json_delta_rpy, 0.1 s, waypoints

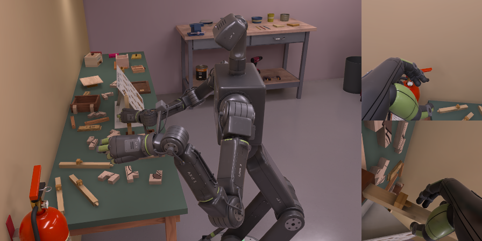R 538 -392 154, 19 -95 -24, 98 19 1, 35, tips 15 22 124, 24 72 125, 7 72 125, -10 40 66, -21 39 60. L 427 392 423, 50 -66 -57, -86 -44 -25, 41, tips 15 -18 124, 24 -75 125, 7 -75 125, -10 -40 66, -21 -39 60. Base. Camera 189 1281 952, 4 -89 -44, -100 -3 -3

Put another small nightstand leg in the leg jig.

{"right": {"position": {"x": -3.0, "y": 13.8, "z": 10.0}, "rotation": {"roll": -0.2, "pitch": -0.3, "yaw": 0.5}, "thumb": {"thumb_x": 0.2, "thumb_y": 0.1, "thumb_z": 0.0}, "index": {"index_x": 0.0, "index_y": 0.1, "index_z": 0.0}, "middle": {"middle_x": 0.0, "middle_y": 0.1, "middle_z": 0.0}, "little": {"little_x": 0.2, "little_y": -0.1, "little_z": 0.1}}, "left": {"position": {"x": 0.3, "y": 0.1, "z": -0.1}, "rotation": {"roll": -0.6, "pitch": -0.3, "yaw": 0.5}, "thumb": {"thumb_x": 0.2, "thumb_y": -0.3, "thumb_z": 0.1}, "index": {"index_x": 0.0, "index_y": -0.2, "index_z": 0.0}, "middle": {"middle_x": 0.0, "middle_y": -0.2, "middle_z": 0.1}, "ring": {"ring_x": 0.0, "ring_y": -0.1, "ring_z": 0.6}, "little": {"little_x": 0.7, "little_y": 0.0, "little_z": -0.4}}, "base": {"forward": 0.1, "left": 0.1, "turn_left": 0.0}}
